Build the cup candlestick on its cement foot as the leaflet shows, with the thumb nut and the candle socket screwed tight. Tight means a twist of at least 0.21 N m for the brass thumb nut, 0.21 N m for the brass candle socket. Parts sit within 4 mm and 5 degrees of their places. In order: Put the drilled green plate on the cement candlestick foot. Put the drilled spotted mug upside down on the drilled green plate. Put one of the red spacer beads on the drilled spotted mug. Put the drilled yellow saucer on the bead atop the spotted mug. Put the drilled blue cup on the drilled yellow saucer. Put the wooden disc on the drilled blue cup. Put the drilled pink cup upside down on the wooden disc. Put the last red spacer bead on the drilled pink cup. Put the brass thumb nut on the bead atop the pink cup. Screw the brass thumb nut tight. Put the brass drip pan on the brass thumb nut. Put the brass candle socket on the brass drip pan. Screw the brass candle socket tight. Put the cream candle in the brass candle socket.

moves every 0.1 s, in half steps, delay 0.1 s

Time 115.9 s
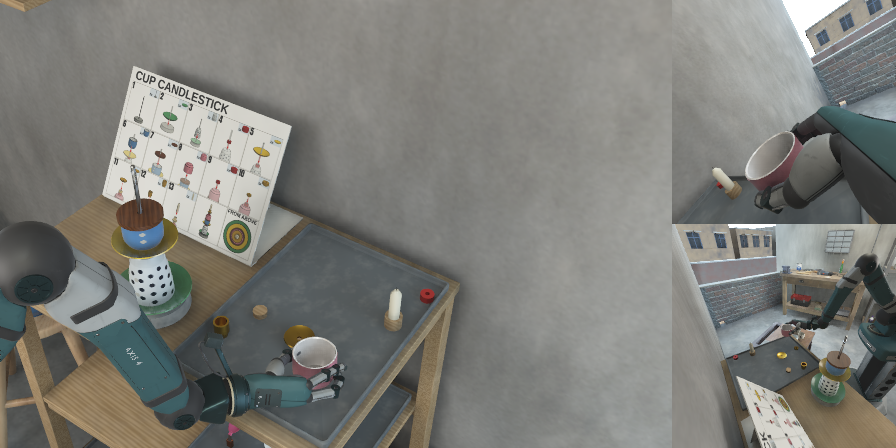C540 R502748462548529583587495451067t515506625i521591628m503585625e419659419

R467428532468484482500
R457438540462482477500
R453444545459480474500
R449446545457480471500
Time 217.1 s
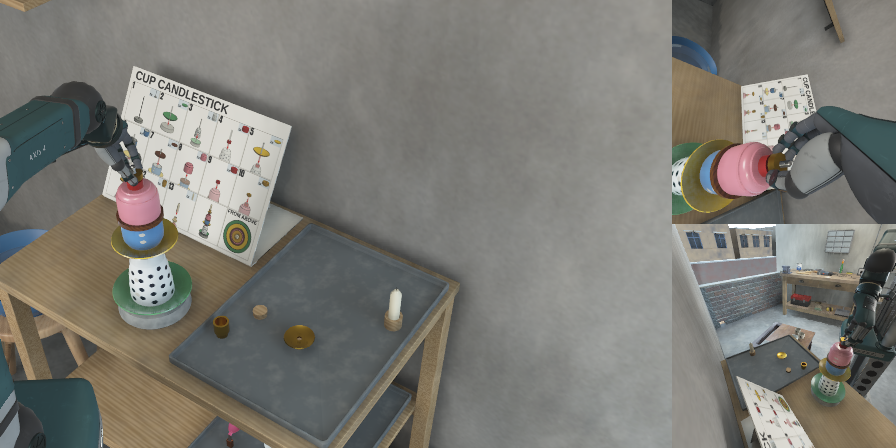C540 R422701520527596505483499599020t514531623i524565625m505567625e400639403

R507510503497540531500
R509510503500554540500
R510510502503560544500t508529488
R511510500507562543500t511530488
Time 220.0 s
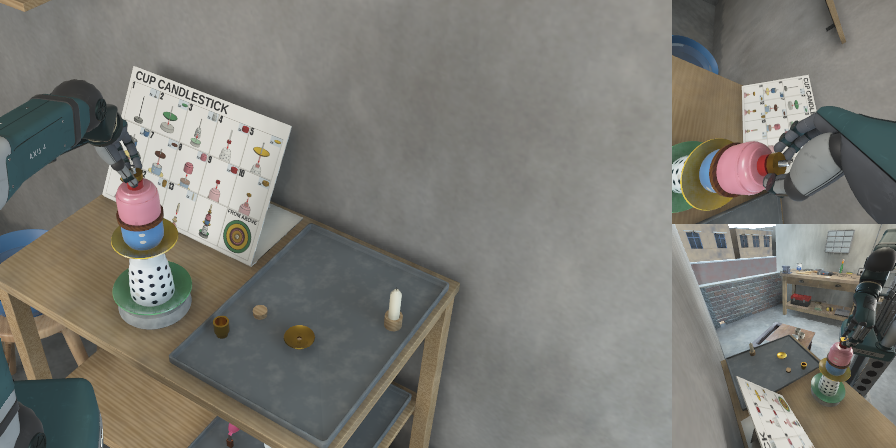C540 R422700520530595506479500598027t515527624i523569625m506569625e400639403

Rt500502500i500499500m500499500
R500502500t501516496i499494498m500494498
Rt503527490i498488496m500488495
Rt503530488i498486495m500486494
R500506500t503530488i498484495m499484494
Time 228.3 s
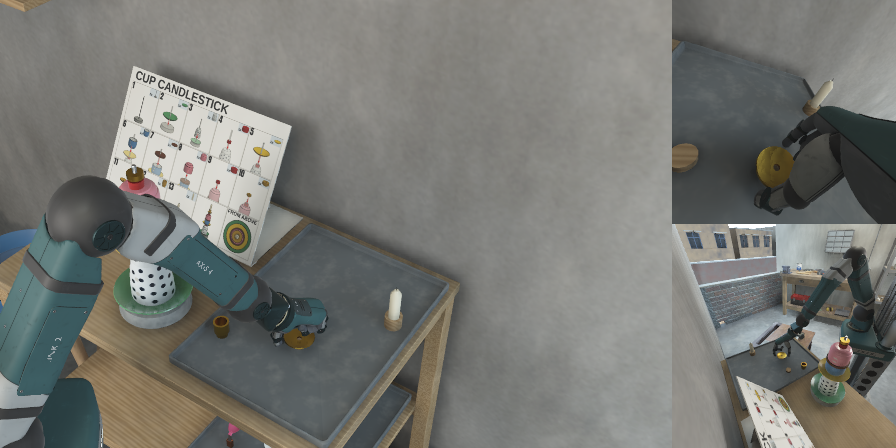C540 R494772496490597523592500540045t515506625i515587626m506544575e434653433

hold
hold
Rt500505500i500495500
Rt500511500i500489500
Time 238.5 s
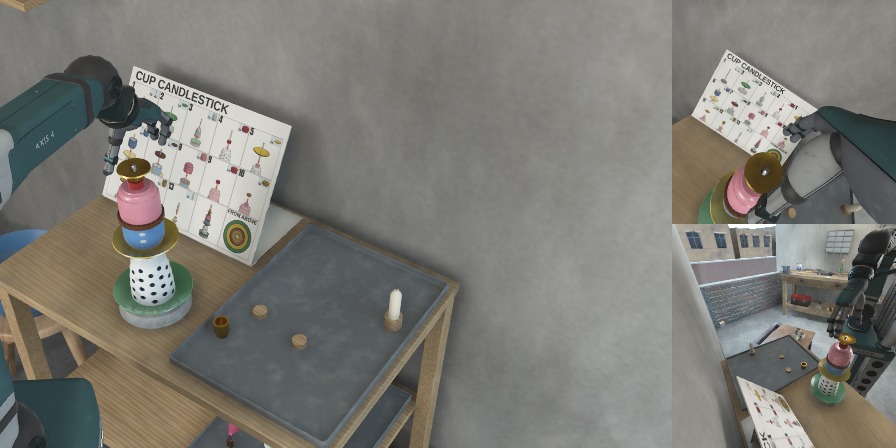C540 R425690520480598510553502585095t516491624i523601625m506601625e400639403

R565504458502520501500t499512500i501489500m500488500
R579524448503526503500t500511500i500488500m500488500
R582556447505530504500t500512500i500488500m500488500
R574588451505528504500t500512500i500494500m500490500
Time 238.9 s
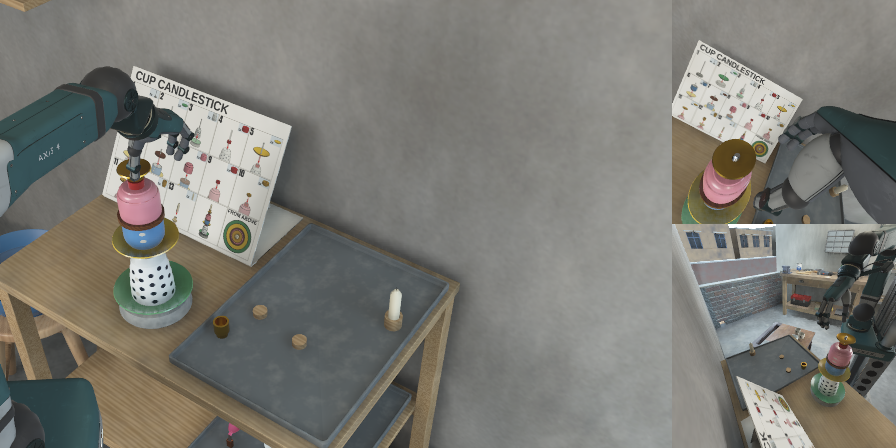C540 R436691513481597514564502577066t515505624i524586625m506587625e399639399

R560612460504522501500t500504500i500499500m500499500
R545624472504516501500t500501500i500497500m500497500
R534630477502512501500i500499500m500499500
R529632479502512501500t500504500i500497500m500496500
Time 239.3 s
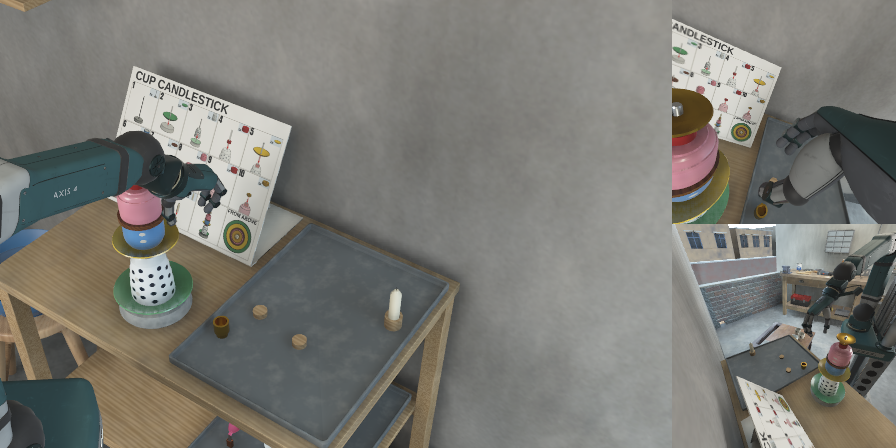C540 R448713506481596520575501566050t515514625i524579625m506580625e398639399

R529630481504510501500t500501500i500499500m500499500
R529628481503510499500t500505500i500497500m500498500
R526616482502510501500t500502500i500499500
R522600482502508501500t500501500m501500500
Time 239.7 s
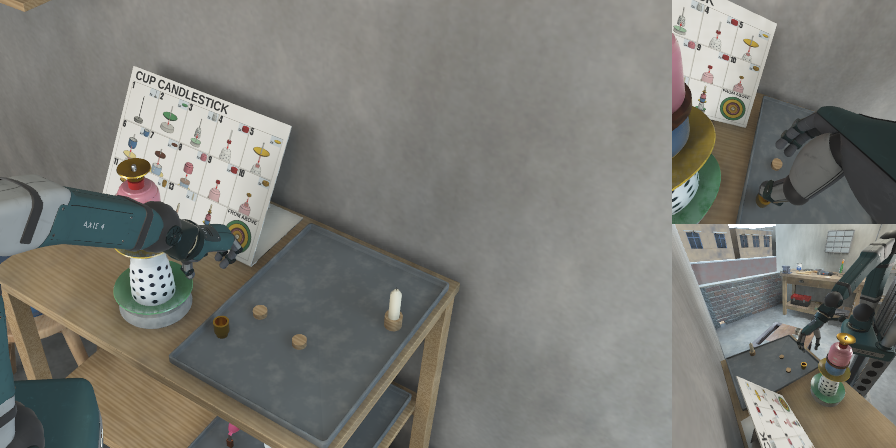C540 R454740503482596523580500560045t515516625i524576625m506577625e405639410

R516576487502506501500i500501500
R512550492503504499500m500501500
R507524494
hold
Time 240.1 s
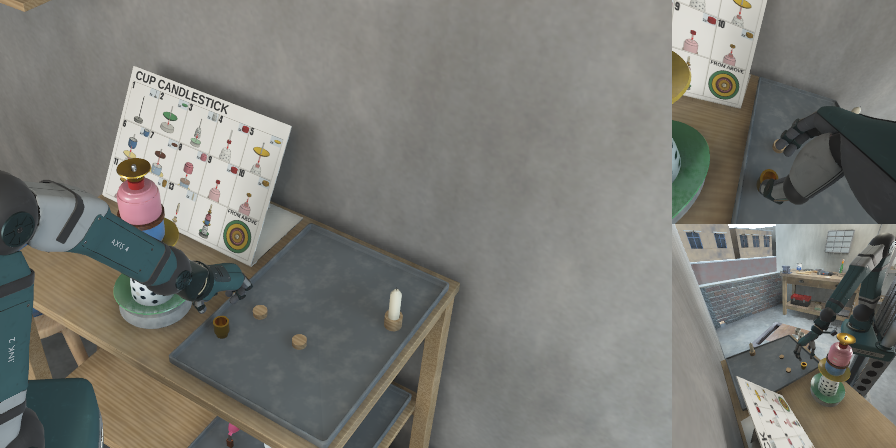C540 R457757500483595526583500556044t515518625i524576625m507576625e412642420

R503500499
hold
hold
hold
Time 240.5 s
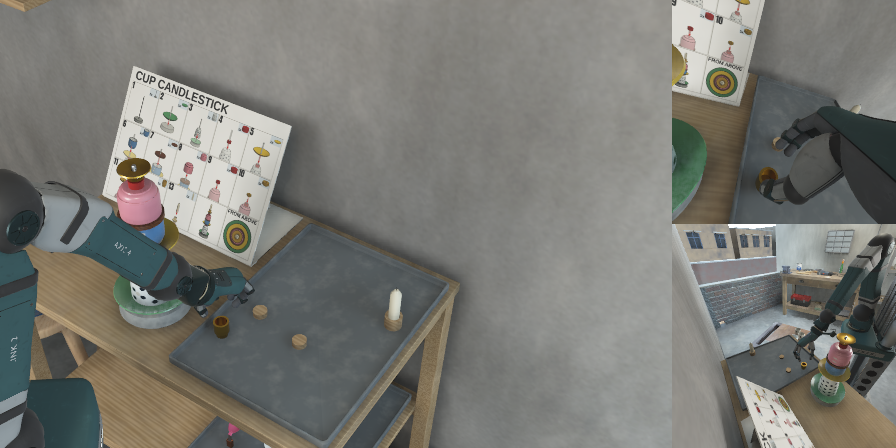C540 R458758500483595526583500555044t515518625i524576625m506577625e413642421

R500518500
R500534500
R500544500
R499544497
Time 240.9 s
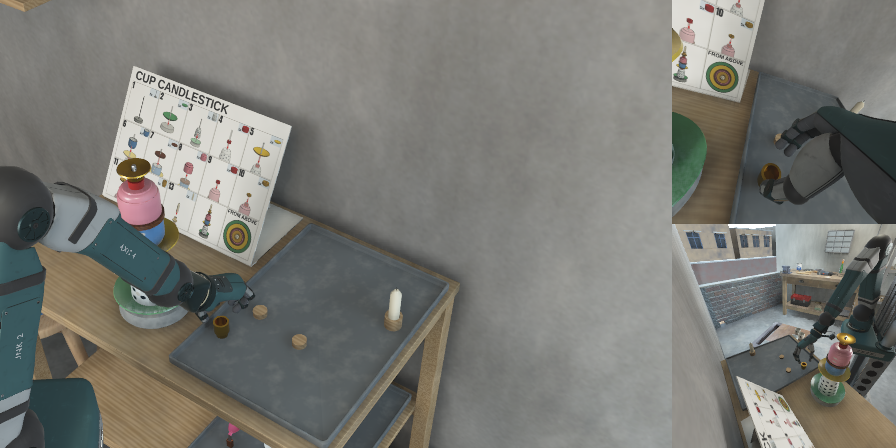C540 R458764500483595526583500556044t515518625i524576625m506577625e416644425

R499538497
R500530500
R500518500
hold
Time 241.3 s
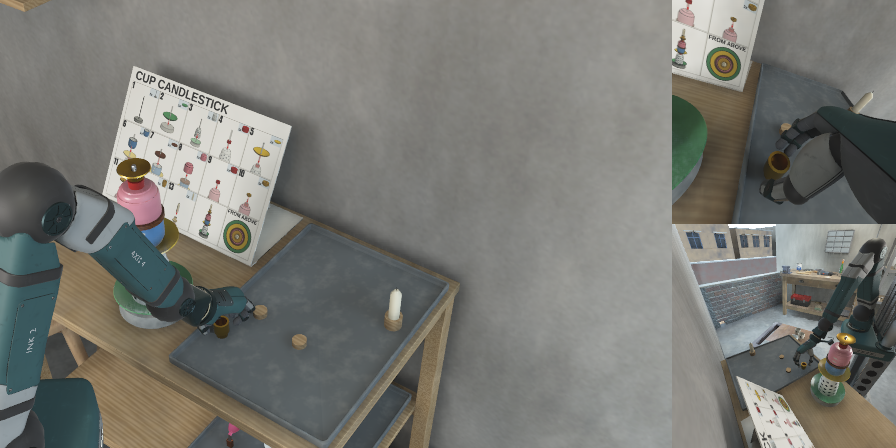C540 R457770500483595526583500556044t515518625i524576625m506577625e419646430

hold
Rt500506500i500495500m500495500
hold
Ri500495500m500495500
Rt500505500i500495500m500495500
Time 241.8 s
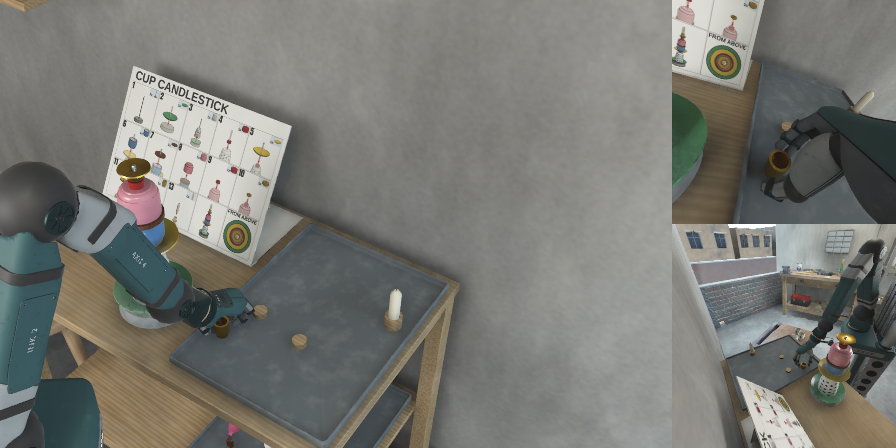C540 R457771500483595526583500556036t515521625i524573625m506573625e419646430

Rt500505500i500495500m500495500
Rt500505500i500495500m500495500
Rt500505500i500494500m500495500
Rt500501500i500499500m501500500
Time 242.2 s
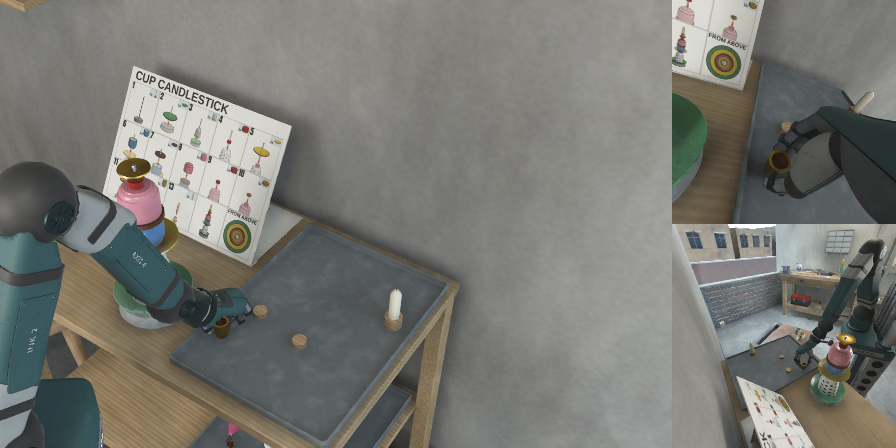C540 R458771500483595526583500555026t515527625i524567626m506568625e419646430

Rt500506498i500498499m500499499
Rt501511496i499496498m500497498
Rt501514496i499493498m499494498
hold
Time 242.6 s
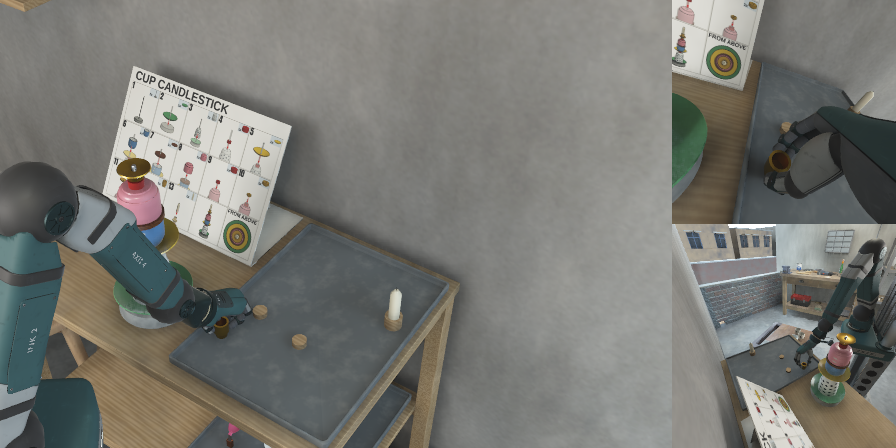C540 R457771500483595526583500555024t515528624i524567625m507567625e419646430

hold
R500478500
R500454500
R498432499
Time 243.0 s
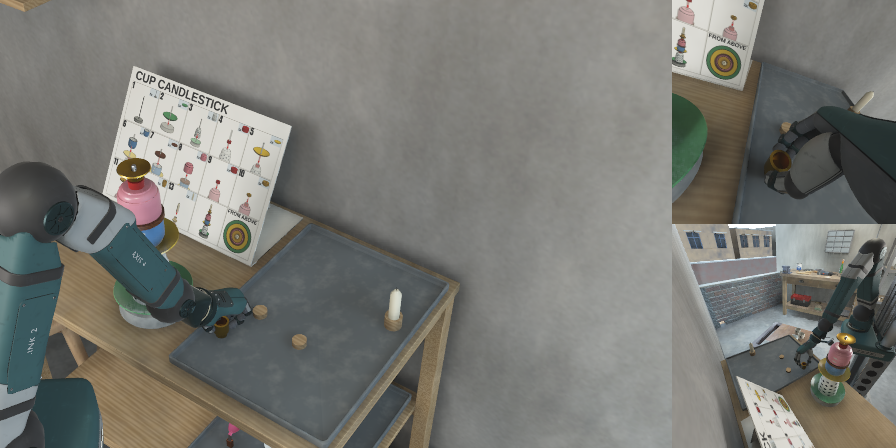C540 R458769500483595526583500555023t515529624i524566625m506567625e418646429

R495420502
R491410507499498502500
R486404510499496502500
R480394514500494500500
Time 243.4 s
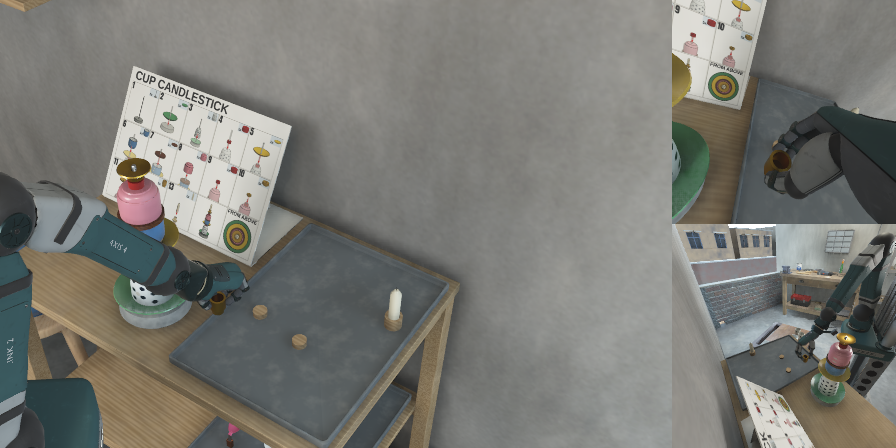C540 R457753501483595526583500556023t515529624i524566625m506567625e410641417

R475386516500492500500
R472380517500492500500
R471378519500492500500
R471378519500492500500
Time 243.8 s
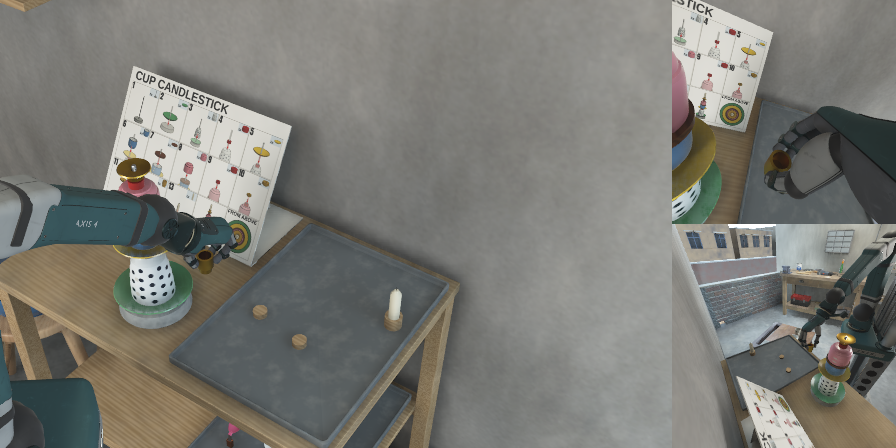C540 R452729503482595525580500560023t515529624i524566625m506566625e401639403

R471380519497492501500
R466382522497490501500
R460386526500488500500
R444400535502484501500
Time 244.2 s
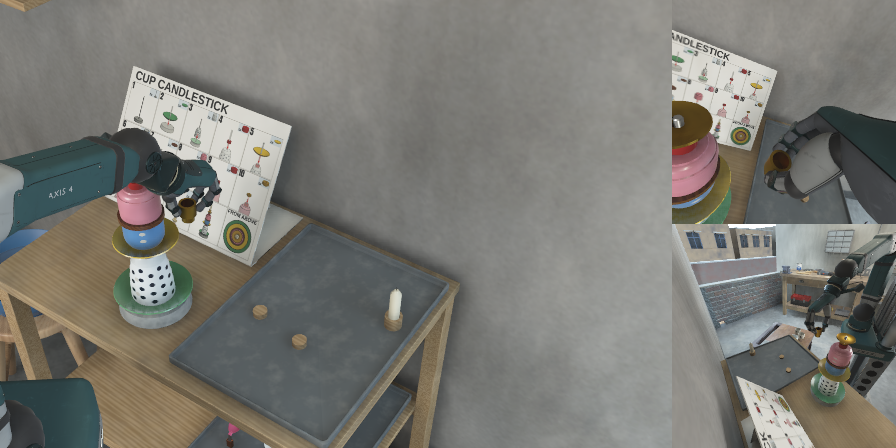C540 R446704507480595523576500565023t515529624i524566625m506566625e397639396

R429418546502480501500
R421450552500478500500
R424480550499480502500
R439498539499484502500
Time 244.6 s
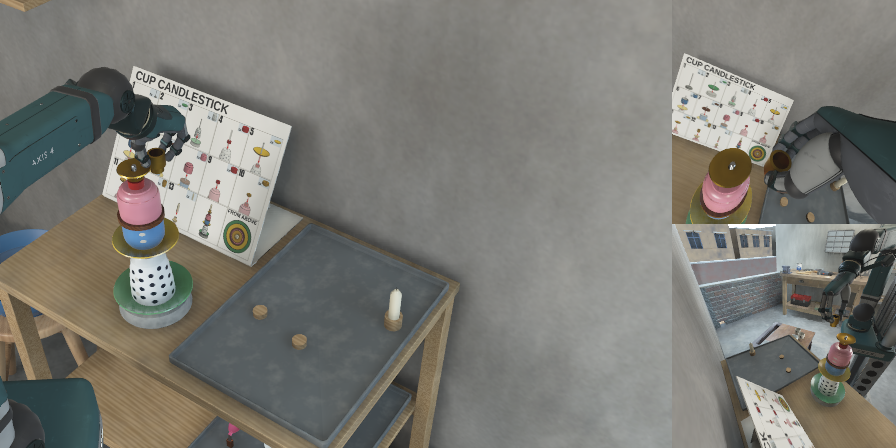C540 R431686516477595520565500576023t515529624i524566625m506566625e399639399

R453504527502488501500
R474504514502494501500
hold
hold
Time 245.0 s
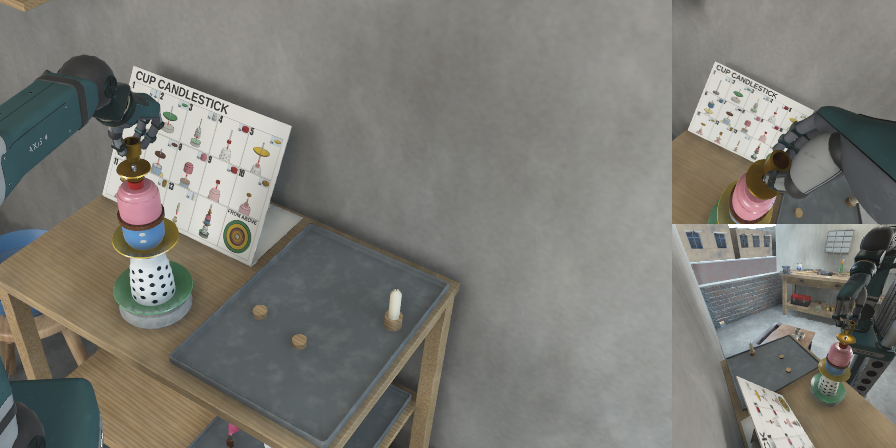C540 R424686521476595518560500580023t515529624i524566625m506566625e399639400

R497500501
hold
hold
R498504499503500499500
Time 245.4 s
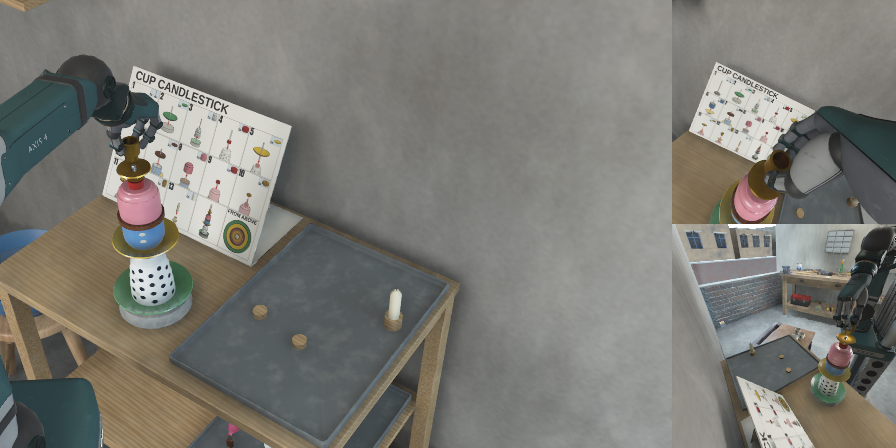C540 R423686521475595518560500580023t515529624i524566625m506566625e399639400

R498508499503498499500
R499512497503498499500
R500514500503498499500
R500516500
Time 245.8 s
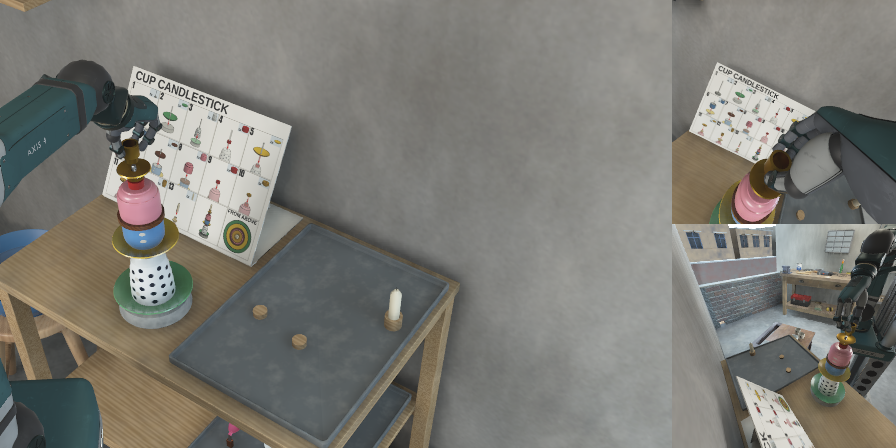C540 R423688521476595520559498580023t515529624i524566625m506566625e399639400

R500516500
R501510498
R501508498500500500500
hold
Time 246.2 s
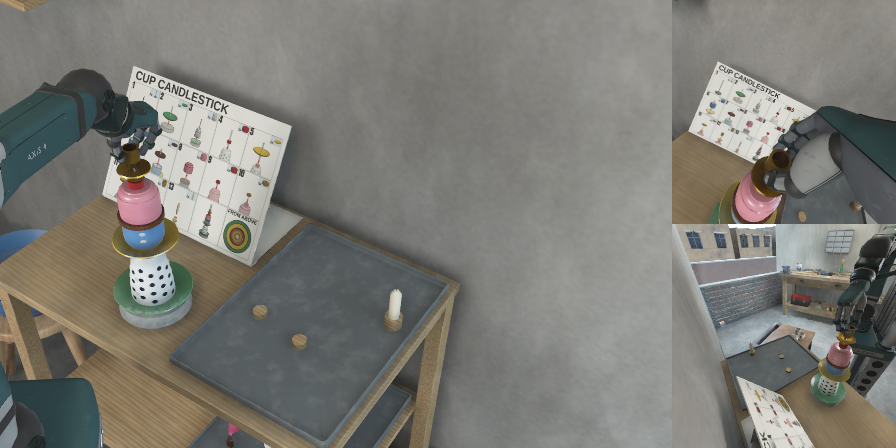C540 R423690521476595521559497581022t516529624i524566625m506566625e399639399

hold
R500498500
R500490500
R500484500
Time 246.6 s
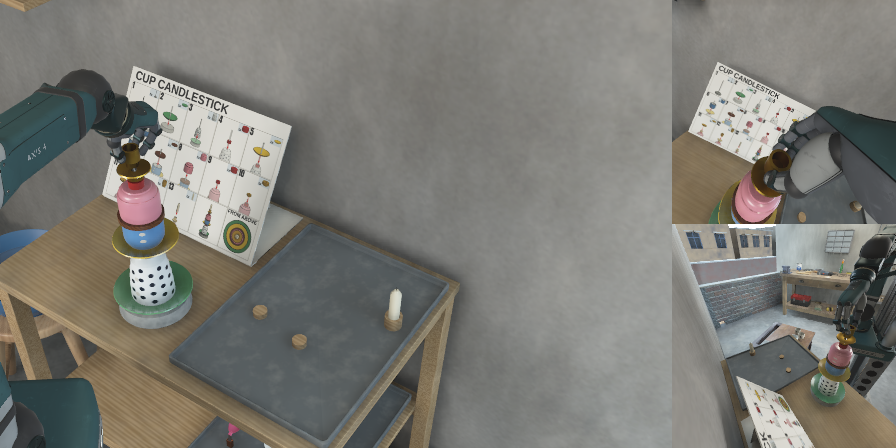C540 R423690521476595521559497581023t516529624i524566625m506566625e399639399

R501480498t500511497i499493498
R501486498
hold
hold
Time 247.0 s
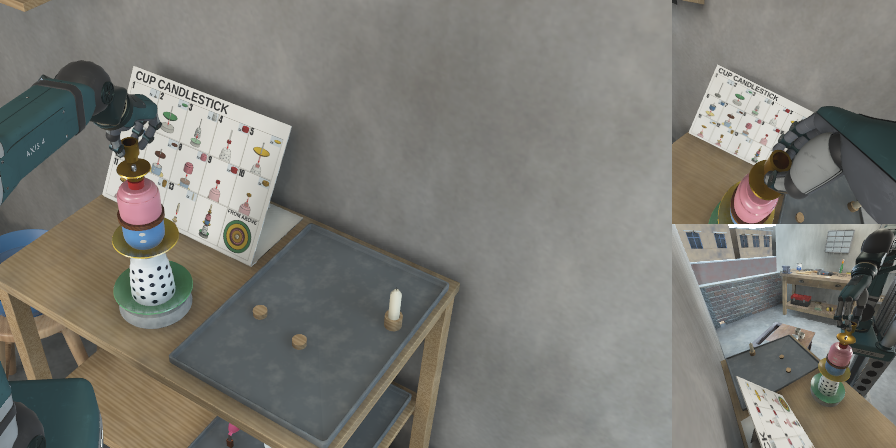C540 R423687521476595520559497581023t515529624i524566625m506566625e399639399

R500500500500498500500
R500502500499498497500
R502504501499496497500
R502506501
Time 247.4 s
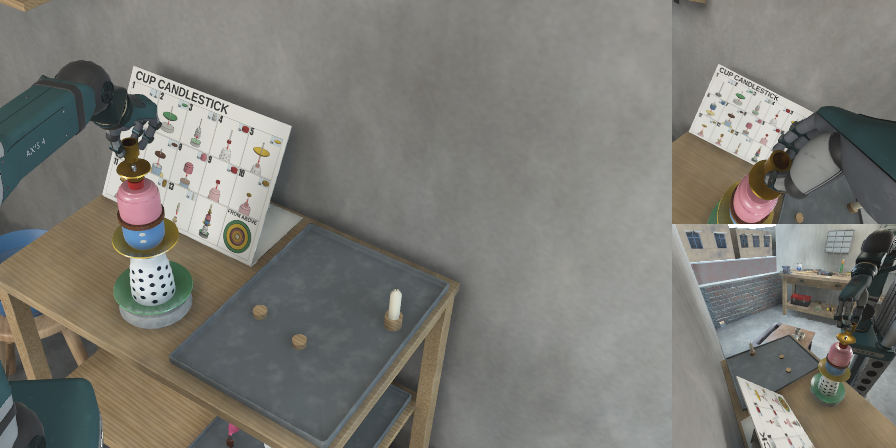C540 R423687521477595520558497581023t515529624i524566625m506566625e399639399

R500510500498498499500
R500514500498498499500
R500516500
R500514500
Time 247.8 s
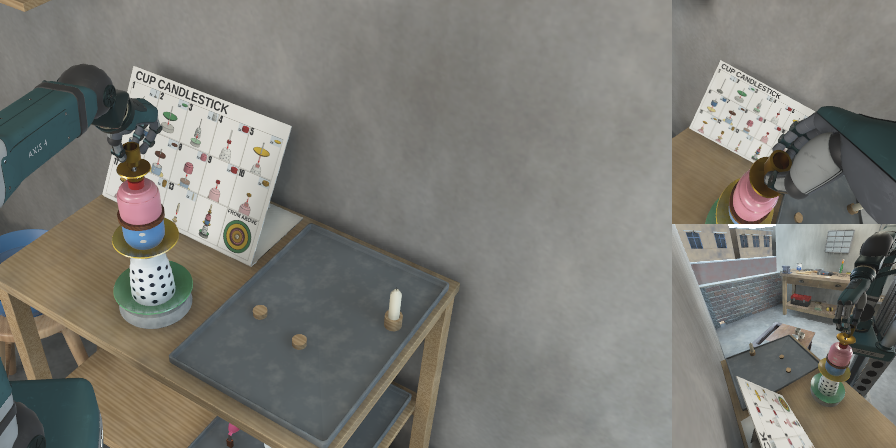C540 R423690521478596518557498582023t515529624i524566625m506566625e399639400

hold
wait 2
R500502500
R500504500
hold
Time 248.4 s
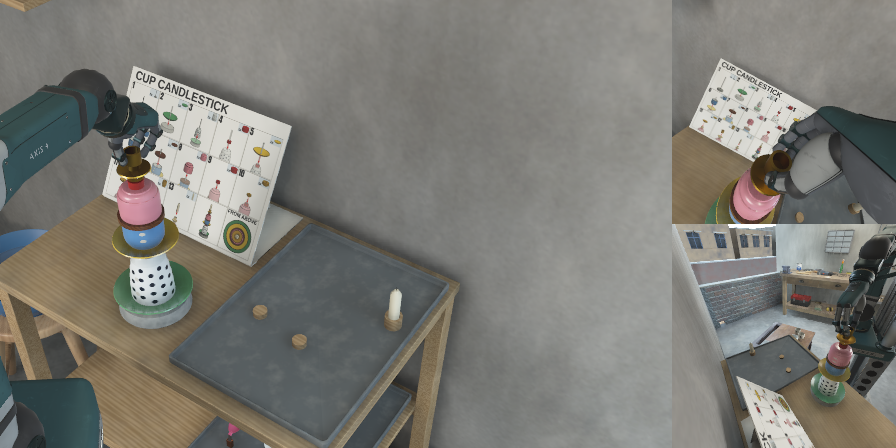C540 R423691521478596518557497582023t515528624i524566625m506566625e399639400

hold
R500502500497508507500
R503502499493520519500
R504502500490532528500
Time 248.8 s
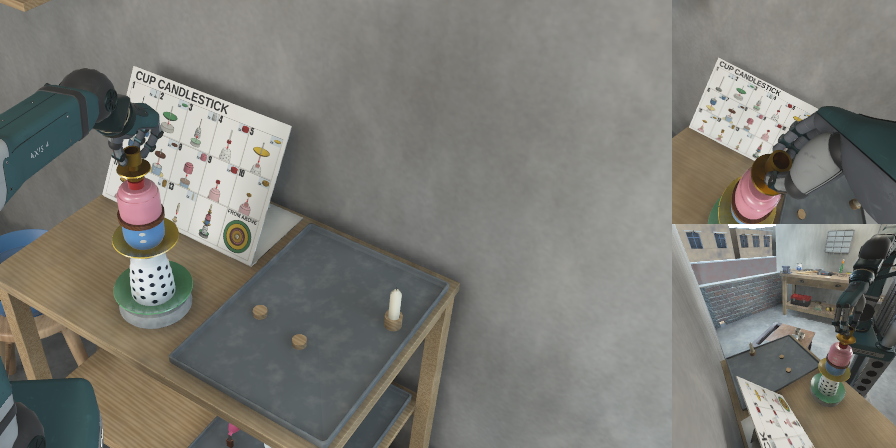C540 R423691521475595518560501580023t515529624i524566625m506567625e399639400

R504502500487540534500t502511497m500494497
R504500500485544535500
R503500499484542532500
R501500498487534523500
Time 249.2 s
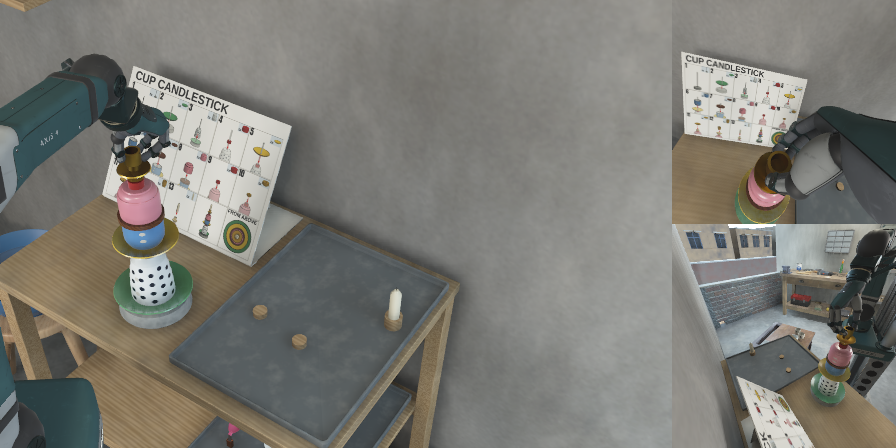C540 R423691521457588519579526555024t513527624i524565625m507568624e401639406

R501500498492524516500t505513497m500493499
R499500497495512509500
hold
hold
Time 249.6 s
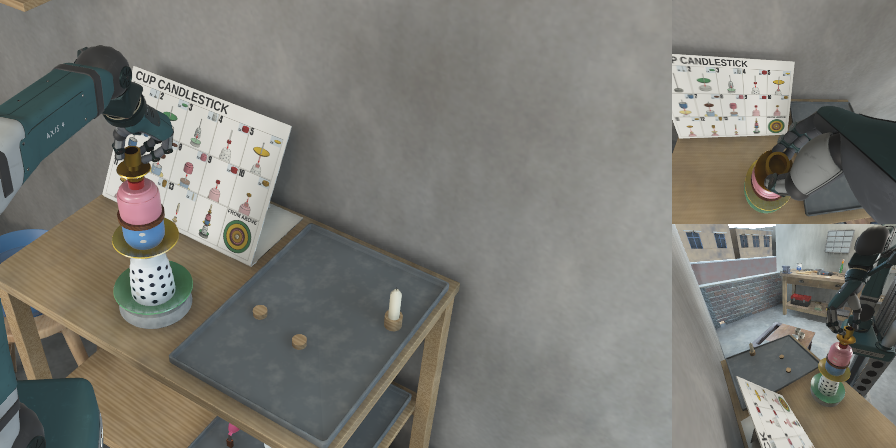C540 R424691521453586521583534545025t513526625i524564625m507568624e401639408

hold
R495498502488480493500t503508499i499498500m499496500
R493496506478456485500t499500500i500499500m500501500
R491498512472426477500t499497500i500501500m500503500
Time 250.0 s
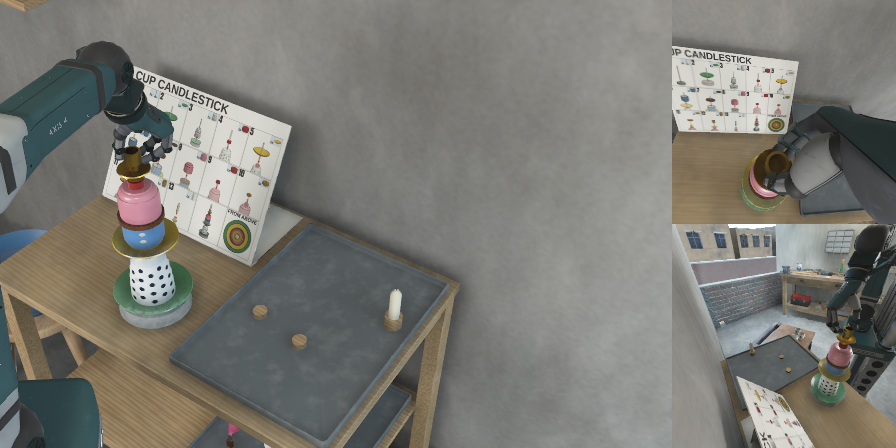C540 R424691521455588512579534551025t515526625i524565625m507567625e402639410

R487498512470404472500t499495500i500503500m501505500
R485500511475392469500t500494500i500505500m500505500
R484500509484388468500t501496500i499506500m500502500
R484500503491386467500t501499499i500504500m499501500
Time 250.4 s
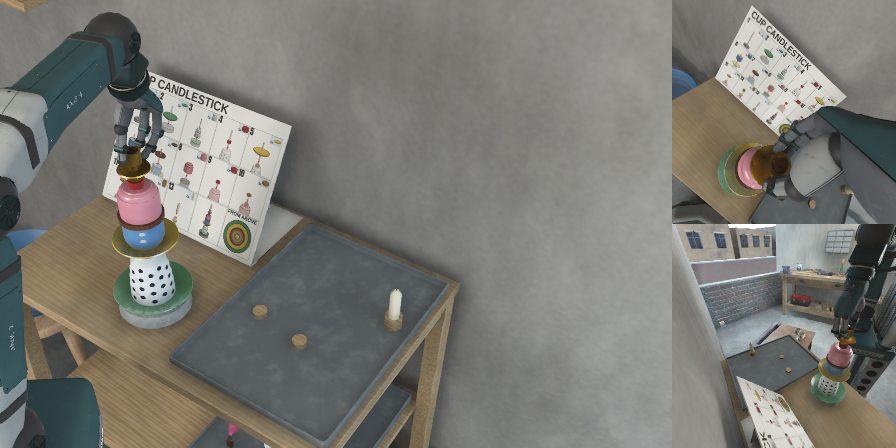C540 R423691522482594471536534587035t514520625i524570625m507572625e405642423

R485500499495388466500t501509499i500496500m499496500
R484500496503390463500t501507499i500496500
R486500493510394461500t501505500i500495500m500496500
R489500489515414465500t500499500i500496500m500496500
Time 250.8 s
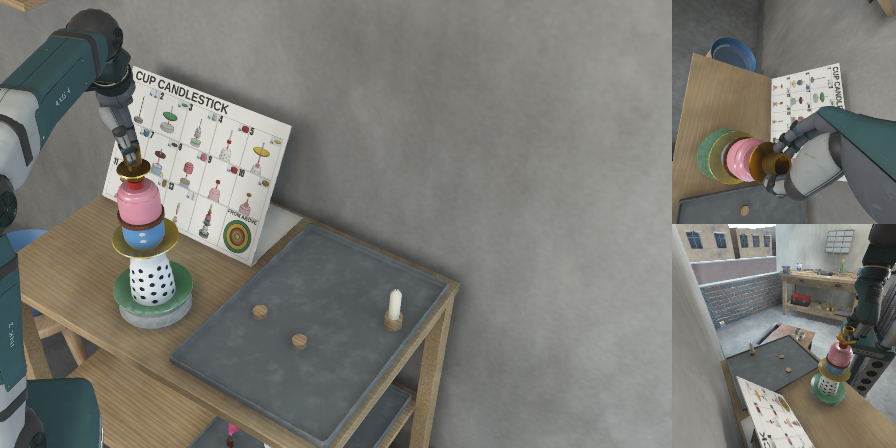C540 R422691521531592476468534589029t515525624i524569625m506569625e404642424

R494502493514444475500t500499500i499500500m500501500
R498500499502488494500t500504499i499498499m500499499
R502500505490532515500t500510498i499496499m500498499
R507500509486572531500m500497499
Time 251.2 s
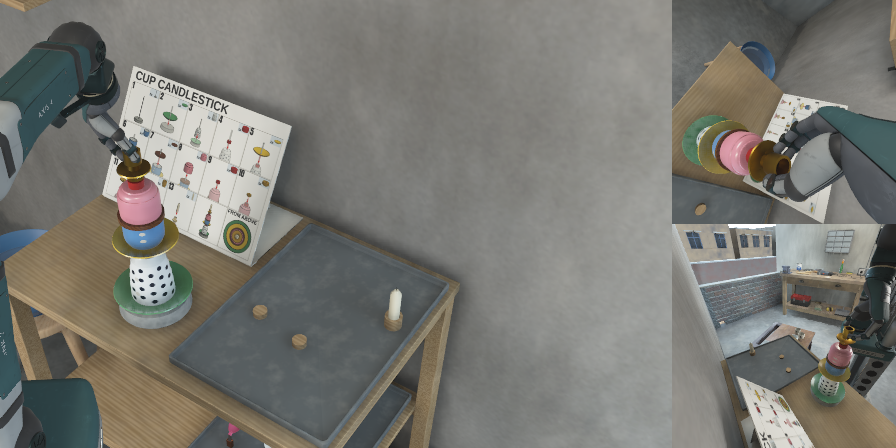C540 R422691521546588492449534579028t515526624i523568625m506568624e402640416

R512498509488598538500t501507499
R513498505492610538500t501508498
R515500501497612535500t502509498i500497499m500496499
R514500497505612532500t502510498
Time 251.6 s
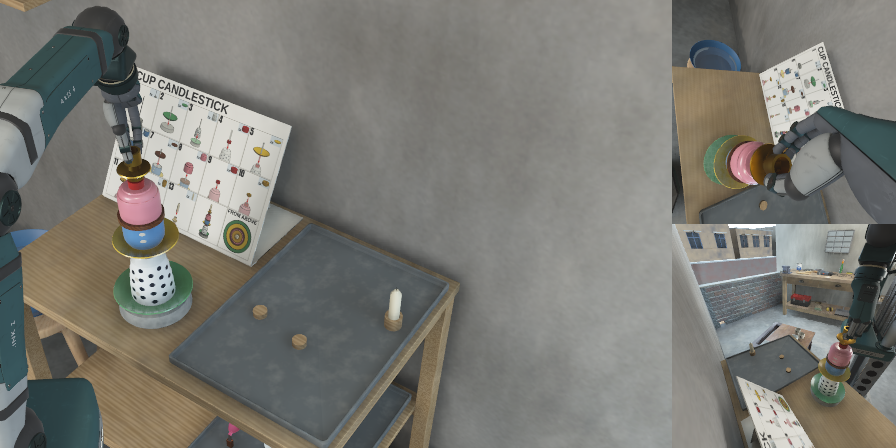C540 R422691522505594466504534594026t515526624i523566625m506568624e404642425

R513502494512612532500
R511502489520612531500
R509502486527606531500t502507498m500496499
R506502485529586526500t501502500i500499500m500498500
